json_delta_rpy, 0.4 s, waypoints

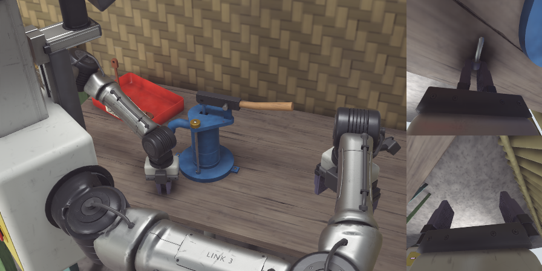R 461 -401 357, 0 0 -100, 0 -100 0, 94. L 396 170 15, 0 1 -100, 76 -64 0, 15. Base. Camera -169 -809 1083, 47 63 -62, 79 -62 -4

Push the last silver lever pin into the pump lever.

{"left": {"position": {"x": 0.0, "y": 0.1, "z": 2.5}, "grip": 0.08}, "base": {"forward": -0.1, "left": 0.0, "turn_left": 0.0}}
